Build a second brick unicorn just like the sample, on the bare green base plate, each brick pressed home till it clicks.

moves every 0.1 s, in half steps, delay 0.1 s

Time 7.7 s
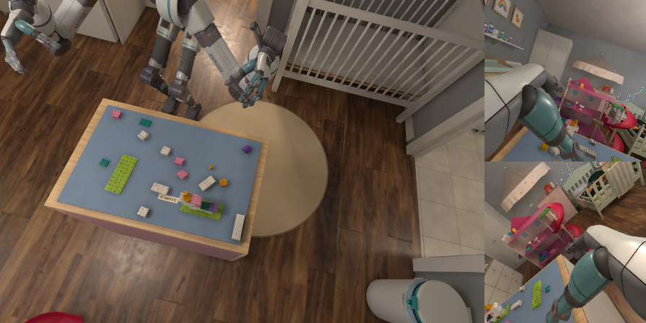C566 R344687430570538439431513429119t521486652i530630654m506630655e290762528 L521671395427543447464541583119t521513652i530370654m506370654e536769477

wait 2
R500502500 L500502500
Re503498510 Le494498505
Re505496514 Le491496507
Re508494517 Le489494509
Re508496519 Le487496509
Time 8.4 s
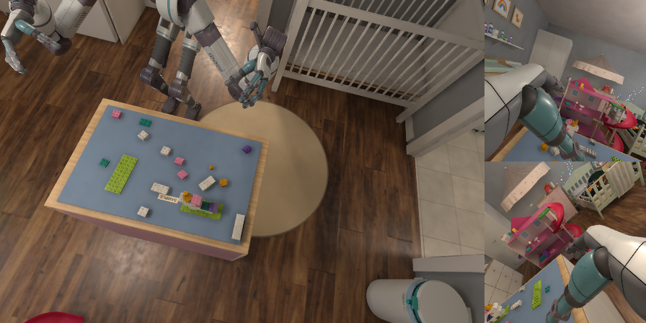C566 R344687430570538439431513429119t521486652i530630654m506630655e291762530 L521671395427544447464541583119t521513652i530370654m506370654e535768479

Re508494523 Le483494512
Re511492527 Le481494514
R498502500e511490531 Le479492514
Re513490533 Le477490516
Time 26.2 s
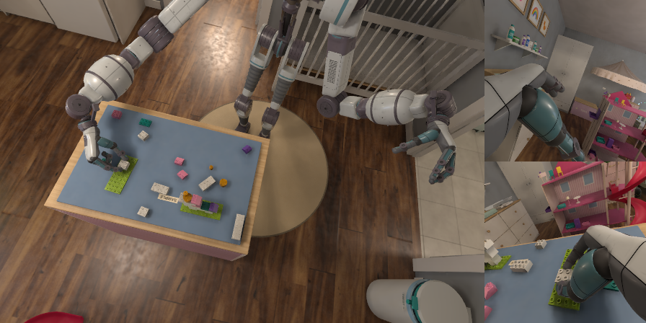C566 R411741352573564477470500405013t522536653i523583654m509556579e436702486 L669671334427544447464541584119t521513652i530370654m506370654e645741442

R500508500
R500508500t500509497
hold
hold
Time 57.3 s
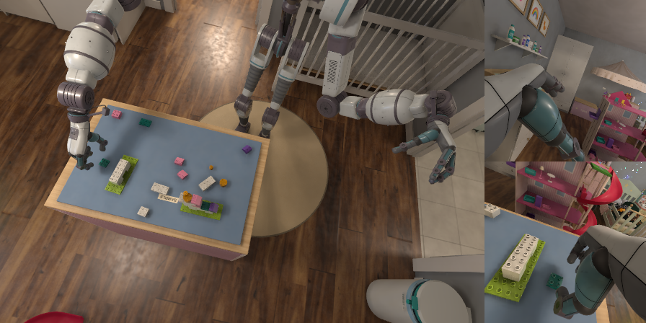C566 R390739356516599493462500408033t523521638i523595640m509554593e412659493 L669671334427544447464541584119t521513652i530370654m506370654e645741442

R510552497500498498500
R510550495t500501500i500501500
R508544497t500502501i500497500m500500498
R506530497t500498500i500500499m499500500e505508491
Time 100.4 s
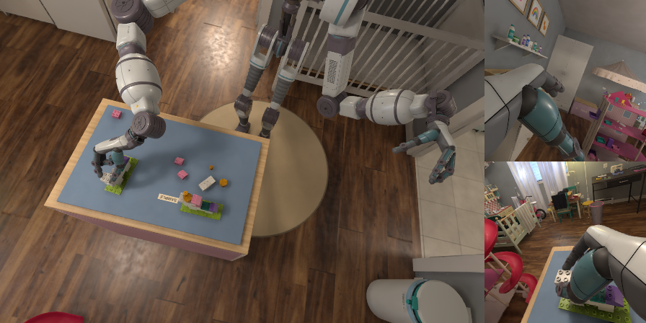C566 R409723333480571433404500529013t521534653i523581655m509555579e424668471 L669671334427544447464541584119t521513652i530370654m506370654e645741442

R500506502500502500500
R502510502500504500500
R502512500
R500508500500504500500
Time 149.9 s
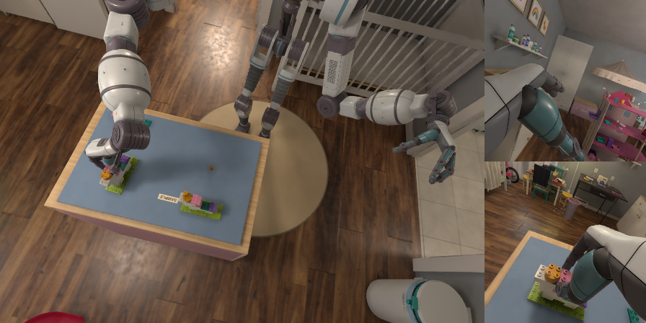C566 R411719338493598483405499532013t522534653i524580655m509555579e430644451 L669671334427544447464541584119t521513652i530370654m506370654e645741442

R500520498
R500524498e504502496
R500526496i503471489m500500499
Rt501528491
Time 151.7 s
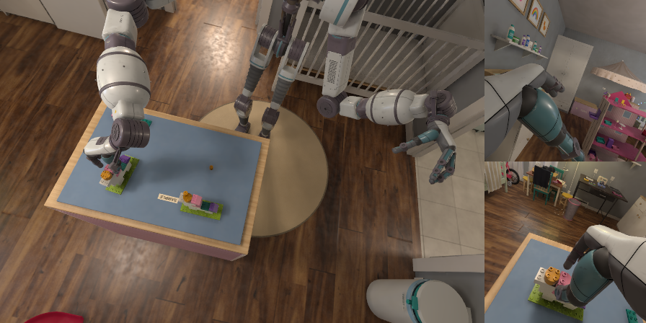C566 R412714338493598482405499532027t521525653i522590654m509555584e429641451 L669671334427544447464541584119t521513652i530370654m506370654e645741442

R543440508504494498500m500499506
R571454511506492497500m500500503
R592478513508488497500m500500502
R592500513508488497500m500500502e503496494
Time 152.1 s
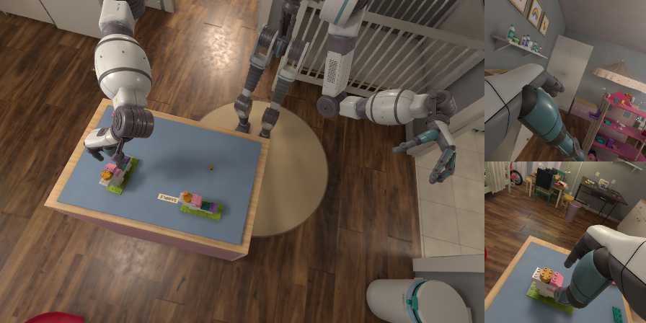C566 R422703340495599484404500528028t521524653i522592655m509555591e428636452 L669671334427544447464541584119t521513652i530370654m506370654e645741442

R577510511506490497500e505498491
R555512509506494497500
R537510506504496498500
R518506502
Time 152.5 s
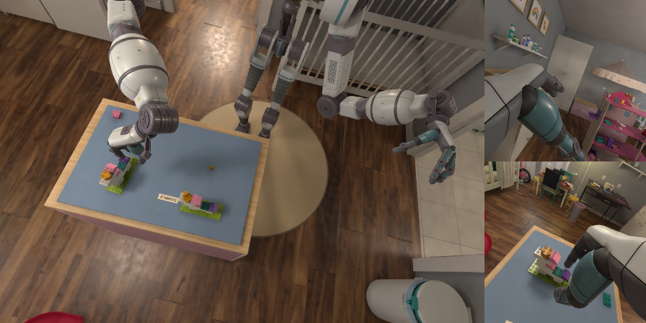C566 R437704342497599487402499521028t521524653i522591655m509554593e429636451 L669671334427544447464541584119t521513652i530370654m506370654e645741442

R508504501
hold
hold
hold
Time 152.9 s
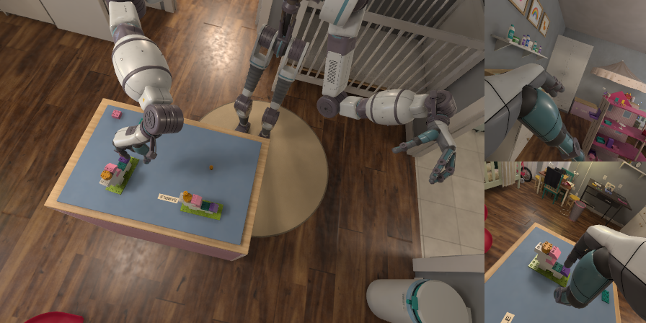C566 R438705343497599488402500521028t521524653i522591655m509554593e429636451 L669671334427544447464541584119t521513652i530370654m506370654e645741442

Rt500496501i501505501m500500505
Rt500485502i501517502m499506527
Rt500475501i508529500m497534552
Rt500469498i510529498m497563552
Rt500477497i507516498m502565530
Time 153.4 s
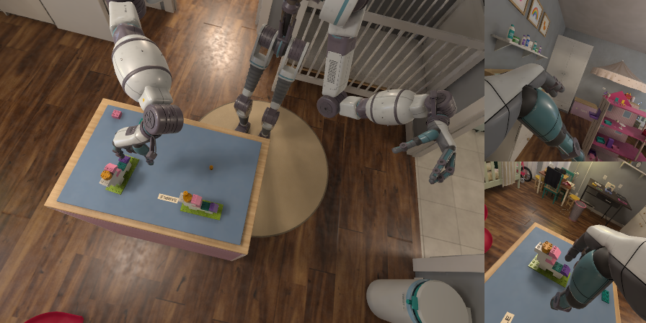C566 R438705343497599488402500521085t521499654i529621656m505587647e429636451 L669671334427544447464541584119t521513652i530370654m506370654e645741442

Ri505509498m504537507
Rm503518499
Rm501507499
Rt500505501i500497501m500499500
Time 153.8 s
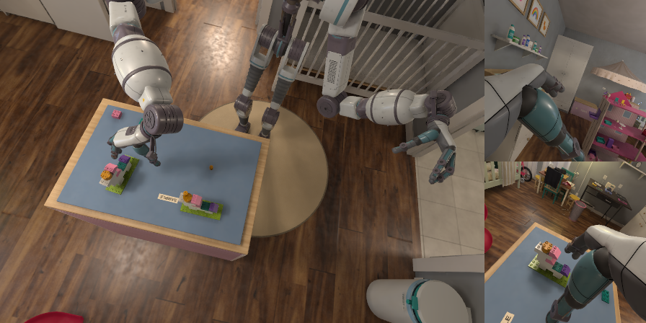C566 R438705343497599488402500521119t521486652i534630654m509628655e429636451 L669671334427544447464541584119t521513652i530370654m506370654e645741442

R512502503502498500500t500509501i500493501m500492500
R531502505502496500500t500511501i500490501m500489500
R557504507502492500500t500510500i500491500m500489500
R575504509504490500500t500510500i500491500m500490500e511500487
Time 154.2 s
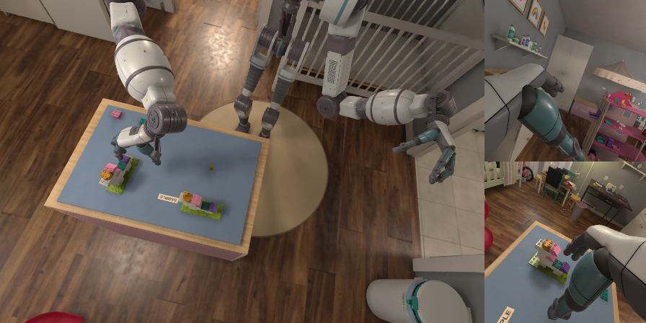C566 R442705343498599488402500519102t521497653i534620655m509619654e429636450 L669671334427544447464541584119t521513652i530370654m506370654e645741442

R586508512506490499500t500510500i500490500m500490500e516500480
R586508512506490499500t500511500i500490500m500490500e518502480
R584512512506490497500t500511500i500490500m500489500e518502478
R586514512506490497500t500511500i500490500m500489500e521482472
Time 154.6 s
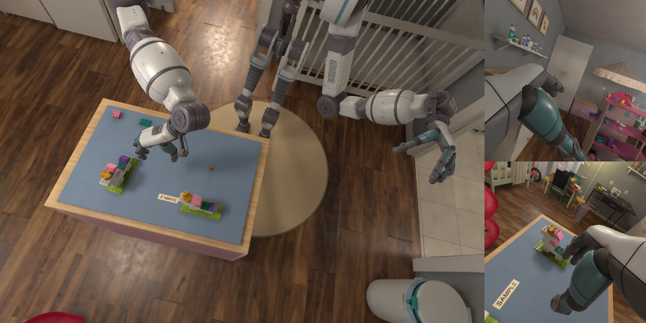C566 R461706346499600492401500511072t521512653i533606655m509604654e433637446 L669671334427544447464541584119t521513652i530370654m506370654e645741442

R584518512506490499500t500510500i500490500m500489500e523480470
R584516512506490499500t500509500i500489500m500495500e527478469
R584522512506490499500t500502500i500495500m500495500e531476467
R581524510506490499500t500502500i500495500m500496500e533484467
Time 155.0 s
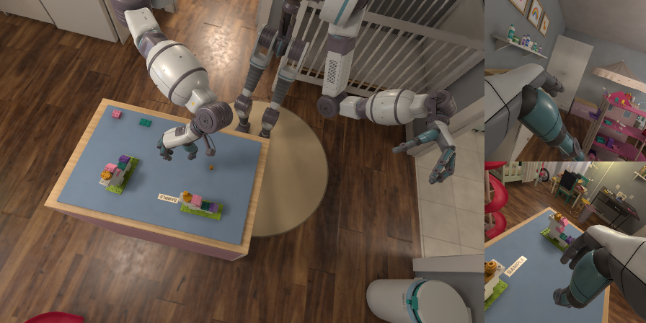C566 R479710349500600495400500504051t521523653i533594655m509594654e439632439 L669671334427544447464541584119t521513652i530370654m506370654e645741442

R579534510506490499500t500499500i500498500m500499500e531506469
R577542511506492497500t501507499i500494499m500497499e531522471
R569548509504492500500t500501500i500499500m500499500
R561554508504492500500t500503500i500498500m500498500
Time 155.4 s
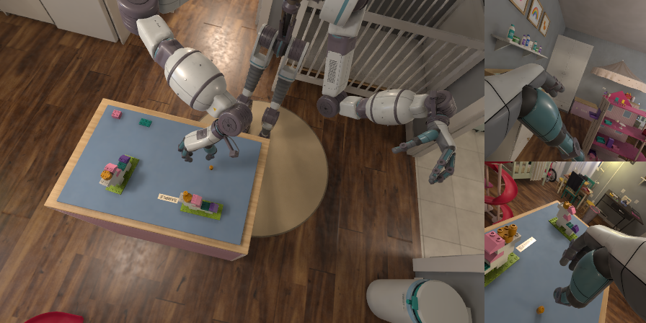C566 R494718352500600498400500497044t522526653i533589655m509591654e445635433 L669671334427544447464541584119t521513652i530370654m506370654e645741442

R549558507502494500500t500499500i500502500m500500501
R531556505502496500500
R516542500e513520491
R506534501e508512495
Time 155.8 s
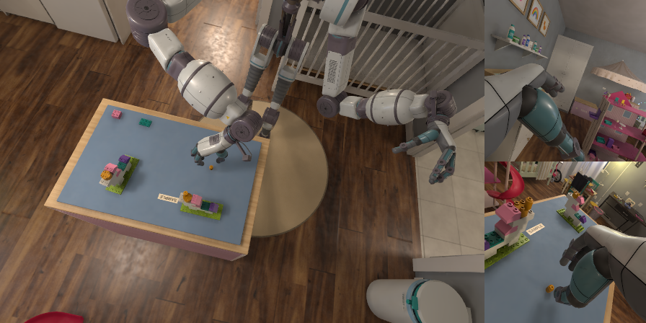C566 R502729353500600500400500494045t522525653i533591655m509591655e450642430 L669671334427544447464541584119t521513652i530370654m506370654e645741442

R500518500
hold
hold
hold
hold
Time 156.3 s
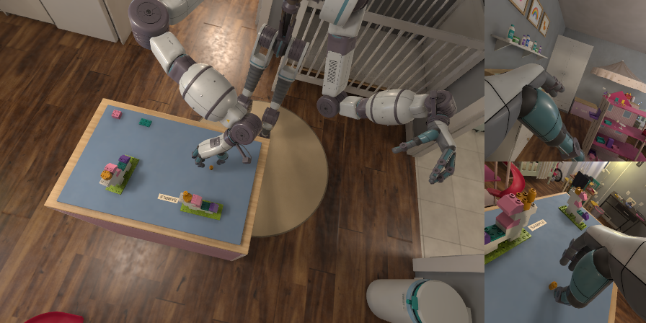C566 R502731353500600500400500494046t522525653i533591655m509591655e451643430 L669671334427544447464541584119t521513652i530370654m506370654e645741442

R502518500i500499500m500498499
R504536500502500498500t500504500i500496500m500495499
R504552500502498498500t500507500i500495500m500495500
R504550498t500504500i500495500m500496500
R502542500t500503500i500495500m500496500e508518497
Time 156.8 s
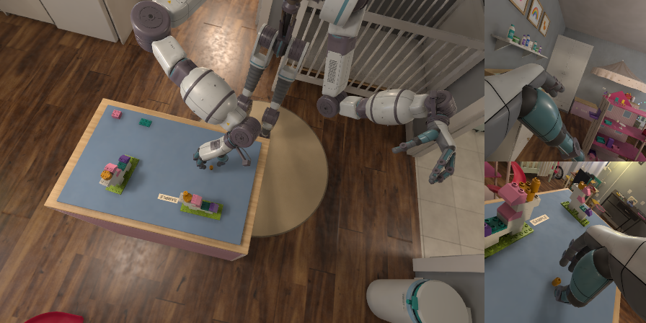C566 R502738353501600501400501494036t522530653i533587655m509586654e452648429 L669671334427544447464541584119t521513652i530370654m506370654e645741442

R502532502t500503500i500495500m500496500
R498514500i500497500
Rt499503500
Rt500503499i500497499m500498499
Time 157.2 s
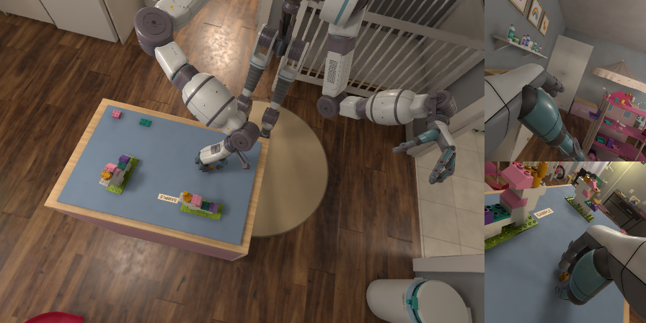C566 R503744353501600501400501493029t522532653i533582655m509582654e453650429 L669671334427544447464541584119t521513652i530370654m506370654e645741442

R500500500t500499500i501500500m501500500
Rt500502500i500499500m500499500
Rt500502501i500497501m500496501
Rt500503500i500496500
Rt500504500i500495500m500495500
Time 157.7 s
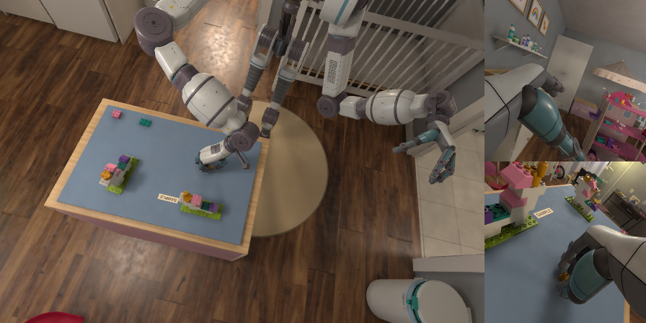C566 R503744353501600501400501493023t522535653i534579655m509579655e453650429 L669671334427544447464541584119t521513652i530370654m506370654e645741442

Rt500504500i500494500m500494500
Ri500495500m500494500
Rt500504500i500494500m500494500
Rt499504500i500494500m500494500
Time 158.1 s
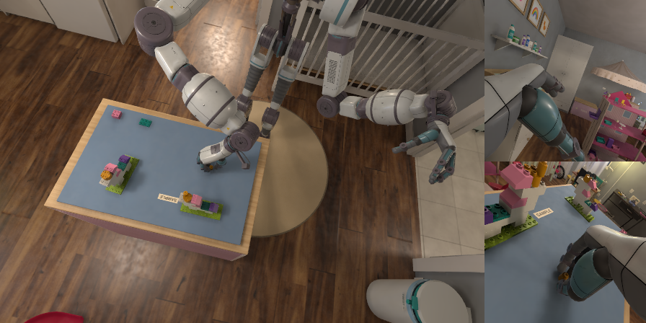C566 R503744353501600501400501493013t522539653i534573655m509572655e453650429 L669671334427544447464541584119t521513652i530370654m506370654e645741442

Rt499504500i500494500m500494500
Rt500501500i500499499m500499499
Rt500505499i499499499m500498498
Rt501509497i499498498m500496497
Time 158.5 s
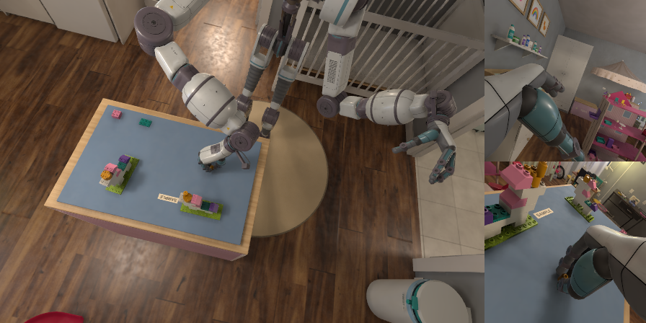C566 R503744353501600501400501493007t522541654i534568655m509569655e453650429 L669671334427544447464541584119t521513652i530370654m506370654e645741442

Rt501510496i499496498
Rt500507498i499497499
hold
hold
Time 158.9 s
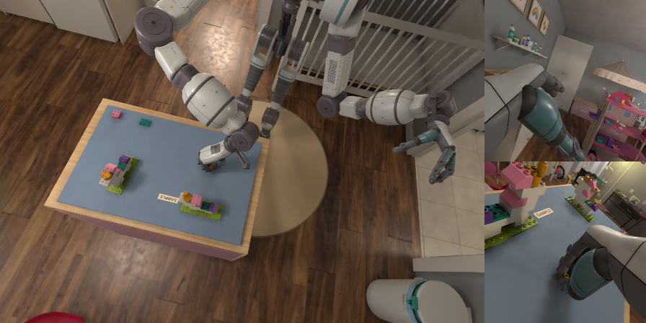C566 R503744353501600501400501493006t522542653i534568654m509569655e453650429 L669671334427544447464541584119t521513652i530370654m506370654e645741442

hold
R500490500
R498480500
R485464495500496500500
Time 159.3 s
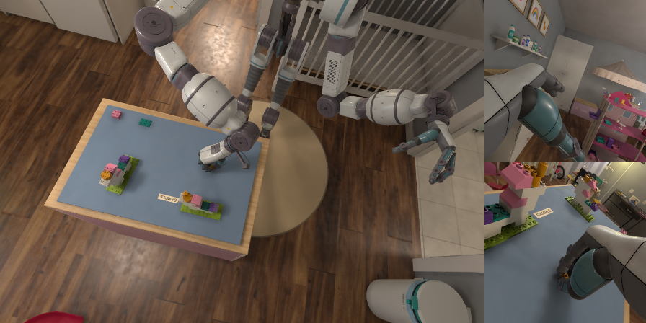C566 R503743353501600501400501493006t522542653i533568654m509569655e452649429 L669671334427544447464541584119t521513652i530370654m506370654e645741442

R467456493502488500500
R441450488500478500500e455450531
R418450484500470500500e442444544
R404452481500466500500e437446552
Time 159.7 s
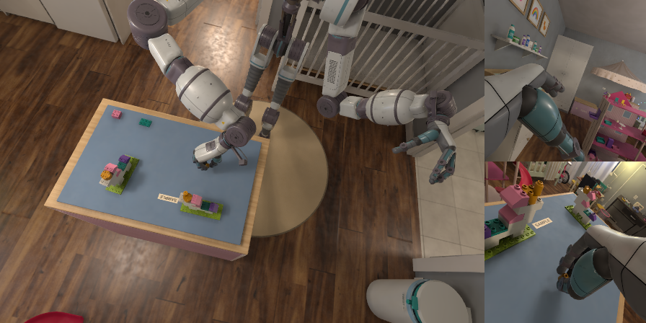C566 R494734351500600501401500483006t522542653i533568654m509569655e444640435 L670671334427544447464541584119t521513652i530370654m506370654e645741442

R400456480500466500500t500509498i499496499e437454558
R397460478500464500500t500510497m499495498e440460562
R399460478498464500500i499495498m499494497e444464564
R400464480498464500500e446468566
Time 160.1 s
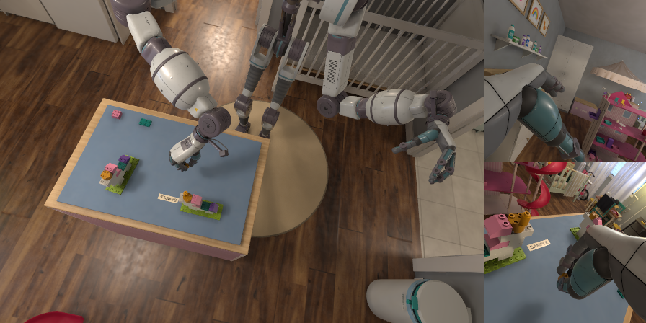C566 R474725346500600501409501459005t522543653i533568655m509569655e432631446 L669671334427544447464541584119t521513652i530370654m506370654e645741442

R398464480498464500500e450472565
R396466480498462500500e456478563
R395466478498462500500e460482562
R395468478498464500500e465486558
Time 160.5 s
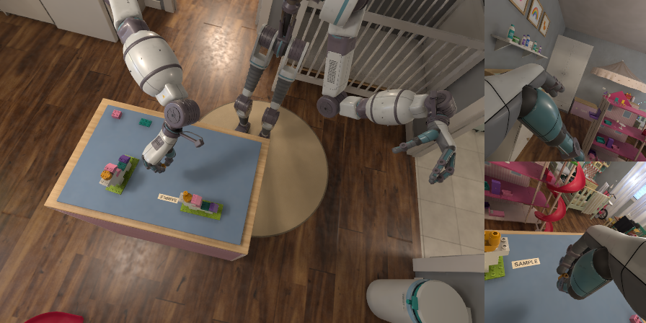C566 R453718342499600500423500437005t522543653i533568654m509568654e423626459 L669671334427544447464541584119t521513652i530370654m506370654e645741442

R395472478498464498500e471490551
R395472478498462498500e476490543
R395472476498462500500
R393476478498462500500
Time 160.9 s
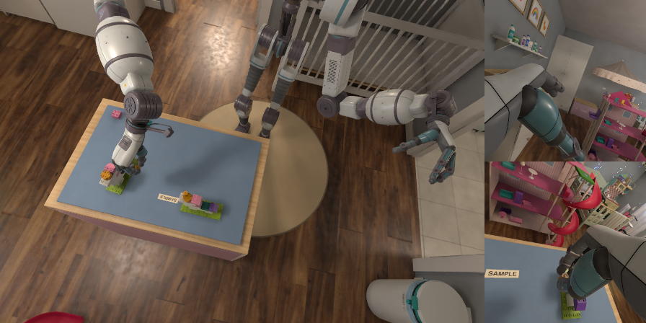C566 R432712337500600500442500419005t522543653i533568654m509568654e418624467 L669671334427544447464541584119t521513652i530370654m506370654e645741442

R395480478498464498500
R408486481498468498500
R426492483498472498500
R448502487498480500500e502512496
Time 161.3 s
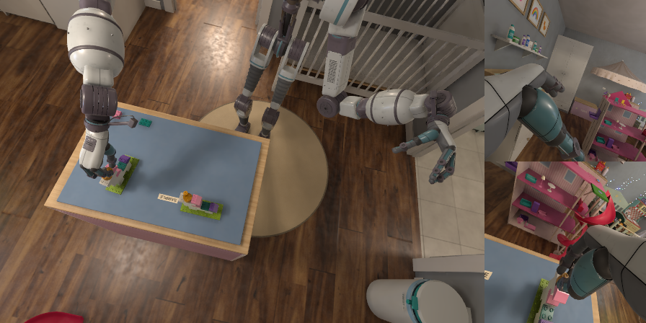C566 R412708332500600499463499407005t522543653i533568654m509568654e417627469 L669671334427544447464541584119t521513652i530370654m506370654e645741442

R465506491498488500500e503508494
R483508496
Rt500508497i500497499m500496498
Rt499506498i500498499
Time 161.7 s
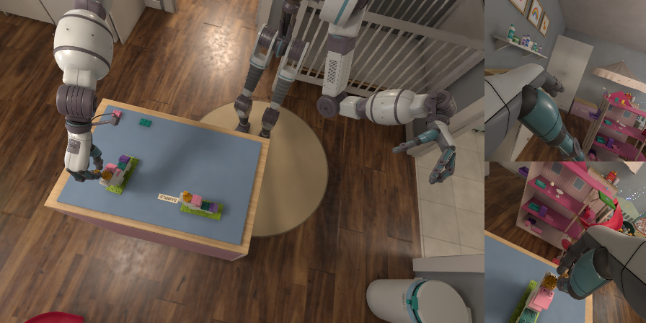C566 R406709331501600498471498404005t522543653i533568654m509568654e418628468 L669671334427544447464541584119t521513652i530370654m506370654e645741442

hold
hold
R504504498
R508510497
